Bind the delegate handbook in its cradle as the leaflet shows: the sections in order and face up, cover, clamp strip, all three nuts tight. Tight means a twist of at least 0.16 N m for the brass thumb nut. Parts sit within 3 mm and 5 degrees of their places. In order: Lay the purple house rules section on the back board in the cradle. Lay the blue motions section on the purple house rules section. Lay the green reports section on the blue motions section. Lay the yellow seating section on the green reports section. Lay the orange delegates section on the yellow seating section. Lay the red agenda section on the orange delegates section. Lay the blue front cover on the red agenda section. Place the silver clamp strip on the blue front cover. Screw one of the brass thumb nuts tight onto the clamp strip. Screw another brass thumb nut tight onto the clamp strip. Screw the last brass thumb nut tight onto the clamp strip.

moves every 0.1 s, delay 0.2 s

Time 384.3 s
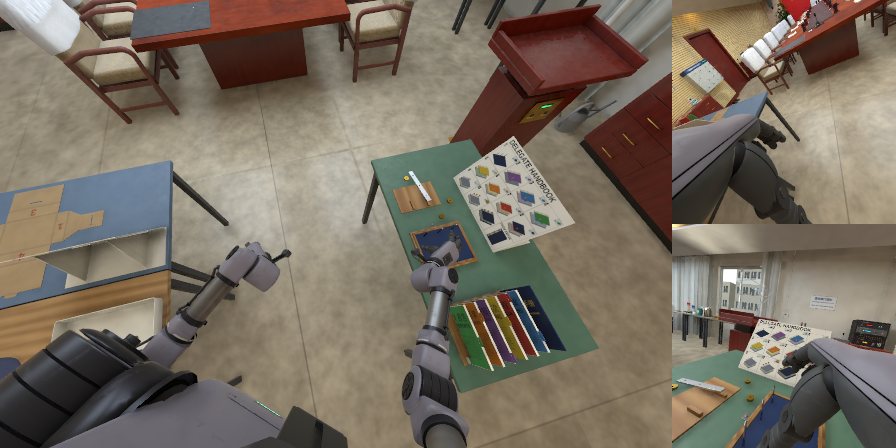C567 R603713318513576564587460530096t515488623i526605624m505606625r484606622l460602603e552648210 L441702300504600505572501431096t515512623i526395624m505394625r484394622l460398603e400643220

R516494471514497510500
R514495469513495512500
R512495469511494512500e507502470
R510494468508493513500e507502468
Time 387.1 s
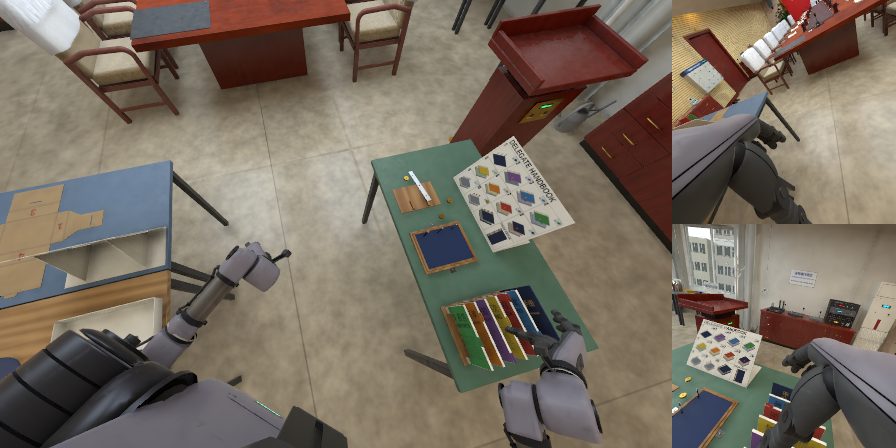C567 R627659247503587549595482525096t515488623i526605624m505606625r484606622l460602603e583627137 L441702300504600505572501431096t515512623i526395624m505394625r484394622l460398603e400643220

hold
hold
hold
R500503500 L500502500
R500508500e498509501 L500508500e500507500
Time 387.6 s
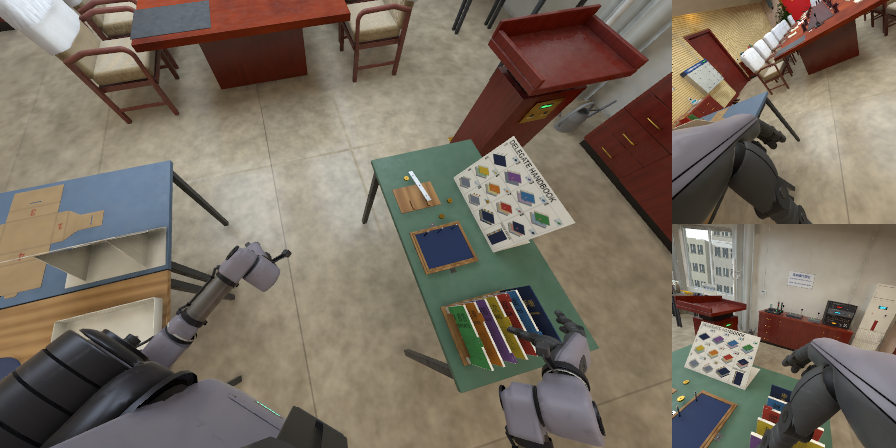C567 R627657247504587549595482524096t515488623i526605624m505606625r484606622l460602603e583626137 L441702300504600505572501431096t515512623i526395624m505394625r484394622l460398603e400643220

R500514500e500515500 L500514500e500515500
R500520500e500521500 L500520500e500521500
R500525500e496526501 L500525500e501522499
R500527500e494528502 L500527500e502523499
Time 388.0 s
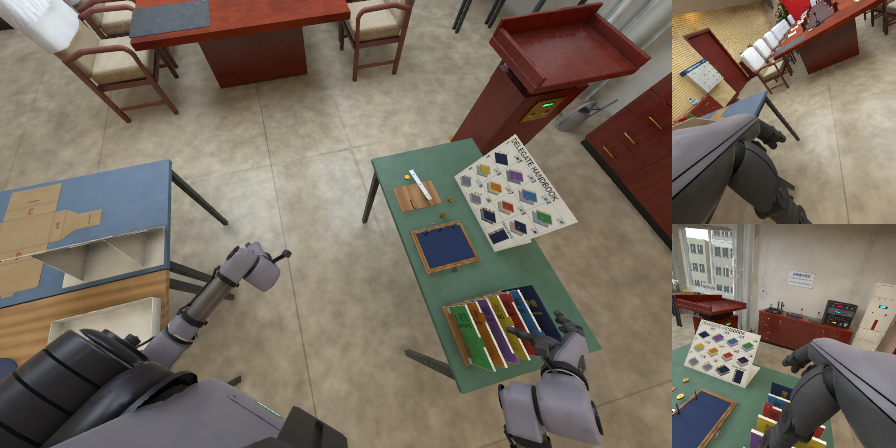C567 R627658247504587549595482524096t515488623i526605624m505606625r484606622l460602603e583626137 L441702300504600505572501431096t515512623i526395624m505394625r484394622l460398603e400642220

R500524500e497525501 L500524500e501522499
R500521500e499522500 L500521500e500521500
R500521500e499522500 L500522500e500521500
R500520500e500520500 L500520500e500521500
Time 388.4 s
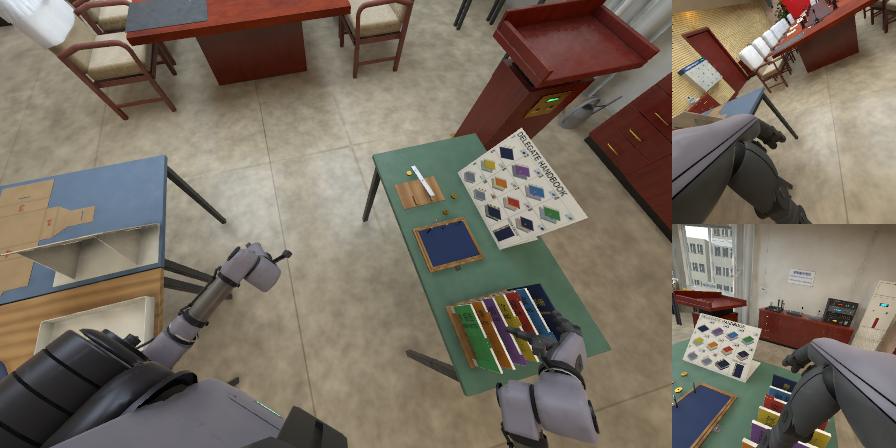C567 R627659247504587549595481524096t515488623i526605624m505606625r484606622l460602603e581627137 L441703300504600505572501431096t515512623i526395624m505394625r484394622l460398603e401643219

R500521500e500521500 L500520500e500521500
R500519500e502520500 L500519500e499521500
R500519500e502520500 L500520500e499521500
R500521500e500521500 L500522500e500521500
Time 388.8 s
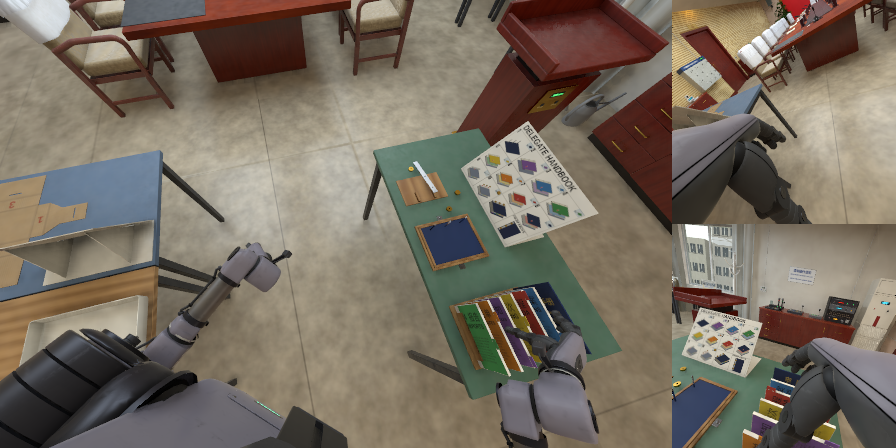C567 R627659247504587549595482524096t515488623i526605624m505606625r484606622l460602603e581627137 L440703300504600505572501431096t515512623i526395624m505394625r484394622l460398603e401643219

R500522500e499522500 L500521500e500521500
R500520500e500521500 L500520500e500521500
R501520500e501520500 L500520500e500521500
R500520500e500521500 L500520500e500521500
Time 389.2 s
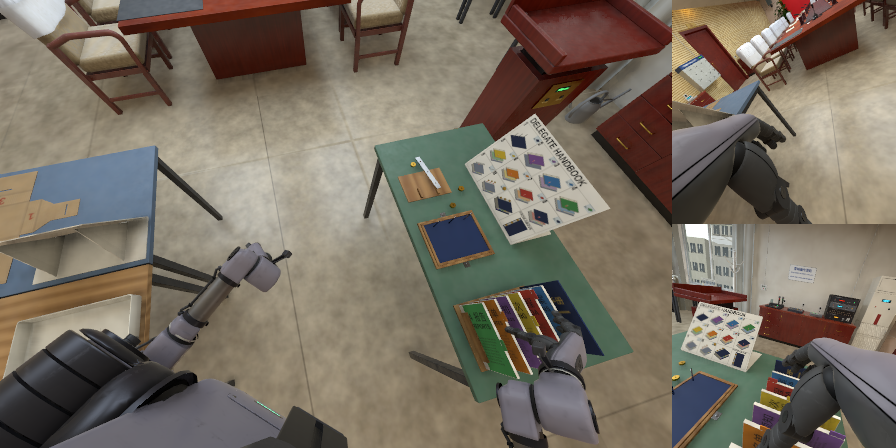C567 R627659247504587549595482524096t515488623i526605624m505606625r484606622l460602603e581627137 L440703300504600505572501431096t515512623i526395624m505394625r484394622l460398603e401643219

R500518500e503518499 L500518500e499520501
R500513500e507513498 L500513500e497518502
Re506506498 L500506500e498511501
R500501500
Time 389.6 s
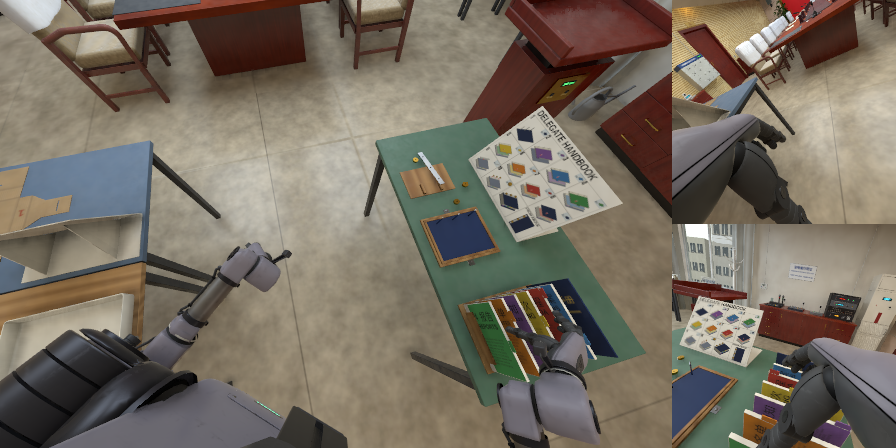C567 R627659247504587549595482524096t515488623i526605624m505606625r484606622l460602603e582627137 L440703300504600505572501431096t515512623i526395624m505394625r484394622l460398603e401643219

hold
L500501500
R500501500
R501501500t500501500i500499500m500499500r500499500l500499500
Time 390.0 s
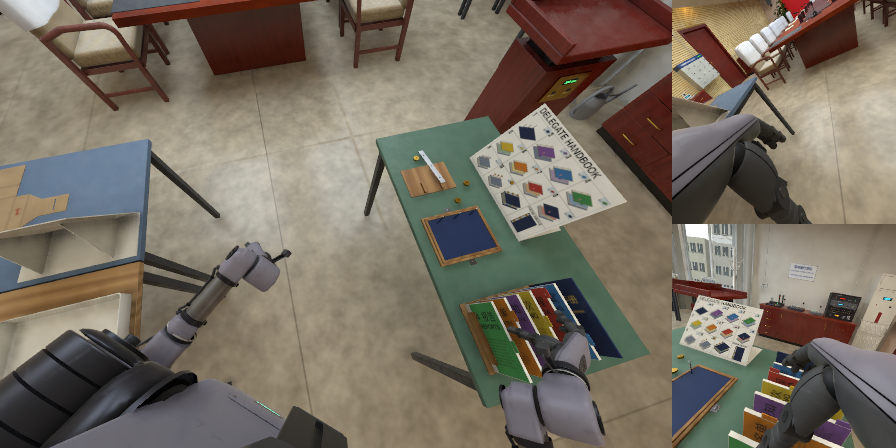C567 R627657247504587549595482524096t515488623i526605624m505606625r484606622l460602603e583626137 L440702300504600505572501431096t515512623i526395624m505394625r484394622l460398603e400643220

R506502498t500504501i500496501m500495500r500496500l501497502
R512505496500500499500t500507501i499493501m500492500r501492500l501495503
R519507493t500509501i499491501m500490500r501490500l502493504
R522508493t500510500i499490500m500490500r501490500l502493503
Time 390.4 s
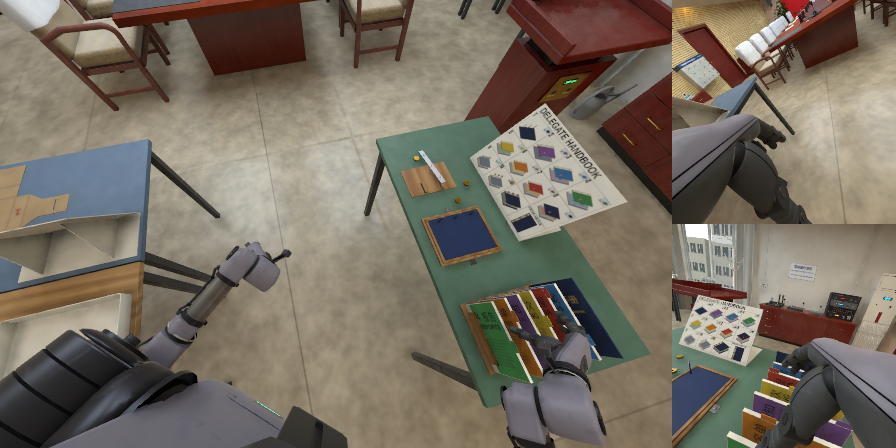C567 R629658246504587549595481524096t515491624i526602625m505603625r484603622l461600604e584625136 L440702300504600505572501431096t515512623i526395624m505394625r484394622l460398603e400643220

R524509493t500511500i499490500m500490500r501490500l502493503
R524510492t500511500i499490500m500489500r501490500l502492502
R521513491t500511500i499490500m500489500r501489500l502491501
R518515491t500511500i499490500m500489500r501489500l502490500
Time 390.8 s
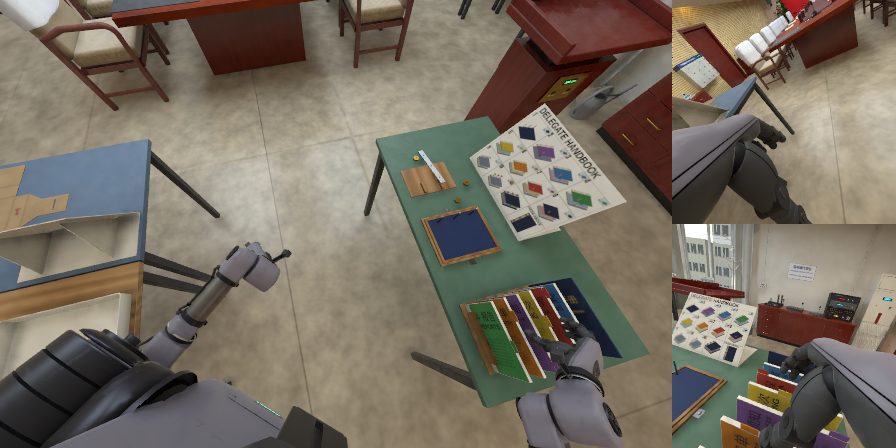C567 R638662244505587549595481524071t515504624i524589626m505590625r485590622l463591608e593616134 L441702300504600505572501431096t515512623i526395624m505394625r484394622l460398603e400643220

R514515493t500511500i499490500m500489500r501489500l502491500
R510513495t500510500i499489500m500489500r501490500l502491500
R506513495t500509500i499489500m500489500r501490500l502490500
R504514495t500509500m500489500r501489500l502490500
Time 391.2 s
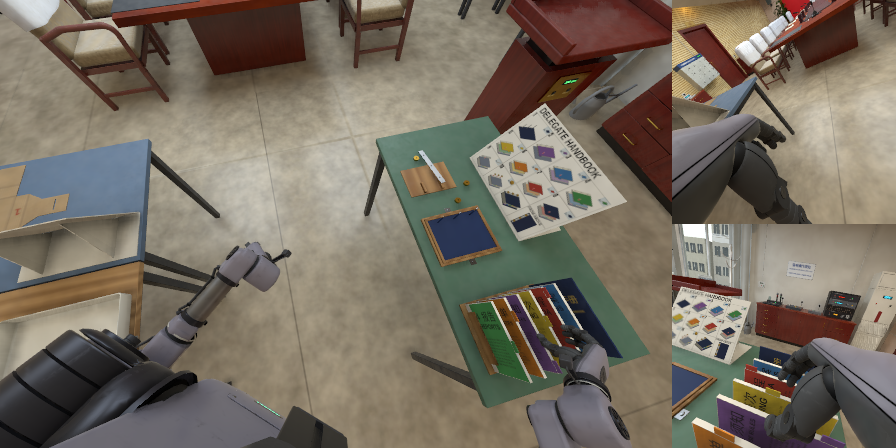C567 R645667240505587549595481525043t515517624i523576626m505575625r487576622l465578609e595613134 L441702300504600505572501431096t515512623i526395624m505394625r484394622l460398603e400643220

R503514495t500509500i499494500m500495500r500495500l501495500
R502512496t500503500i500495500m500496500r500496500l501495500
R501509497t500504500
Rt500505498i500495498m500497499
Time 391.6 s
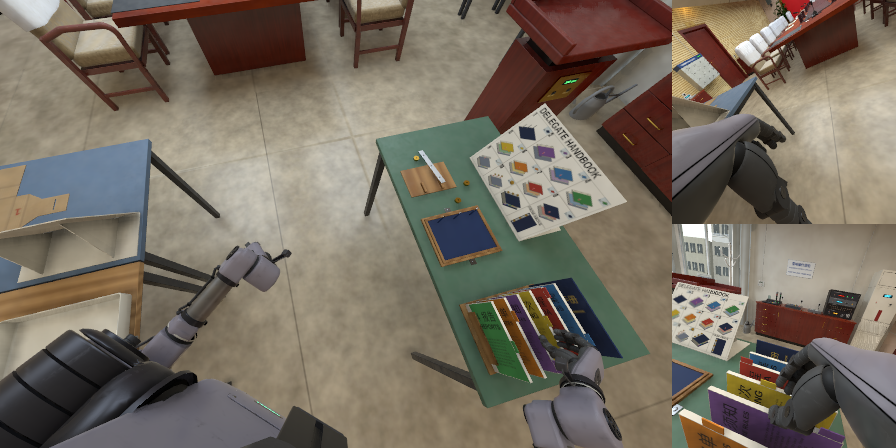C567 R647673238505587549595481524022t515528625i522566626m505565625r488565622l468568609e592617134 L441702300504600505572501431096t515512623i526395624m505394625r484394622l460398603e400643220

Rt499500500i500499500m500499500
Rt499500500i500501500l500499500
Rt500499501
Rm500501500
hold
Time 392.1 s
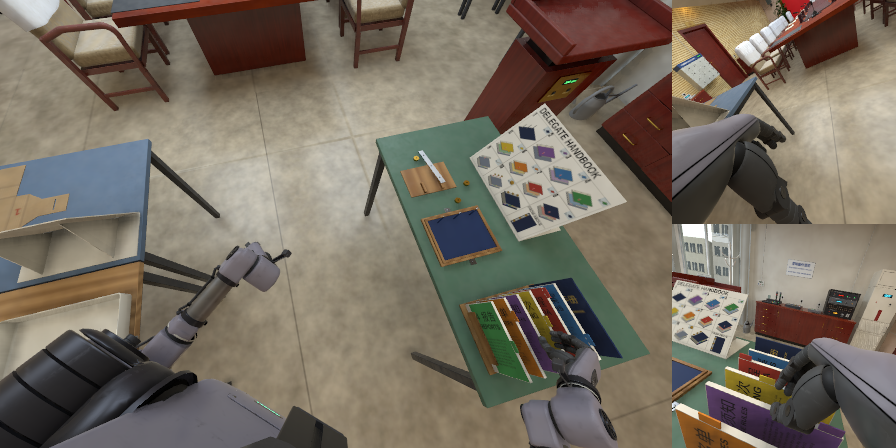C567 R647675238505587549595481524017t515530624i522563625m505562625r488564622l468564609e590619135 L441702300504600505572501431096t515512623i526395624m505394625r484394622l460398603e400643220

R500504500
R500510501
R500517503
R500521504
R500520504500499500500
